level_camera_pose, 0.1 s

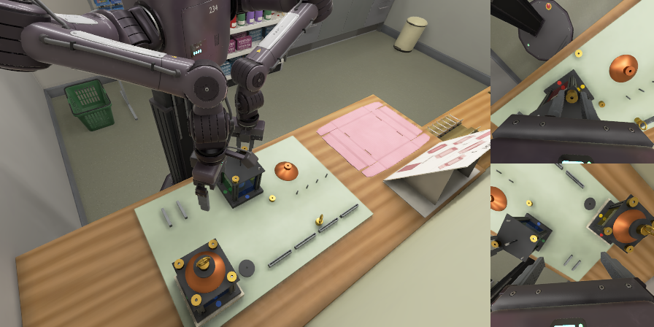R -48 535 352, 0 100 0, -27 0 -96, 110. L 36 656 592, -1 100 1, 99 1 -14, 30. Base. Camera 818, 4 78 62, 100 -6 0
R488634338500600500473500404110 L509664398499600501599501486030 B500500500

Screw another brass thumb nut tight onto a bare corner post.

L509664398500600501599501489018
